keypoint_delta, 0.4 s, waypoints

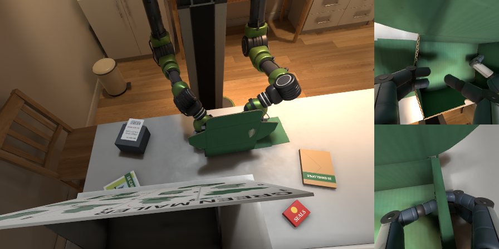R -18 794 394, -2 78 -62, -100 -6 -4, 3, tips 0 -6 124, 12 14 131, -12 14 130. L 156 739 447, -30 93 -21, -95 -31 -1, 24, tips 0 22 129, 12 -18 129, -12 -20 130. Base. Camera 806, -10 83 55, 99 12 0

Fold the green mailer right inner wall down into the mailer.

R495517507509493493518495492t500504498i500488494m500488494 L501509499491497503499501503t500500500i500493504m500498502 B500500500
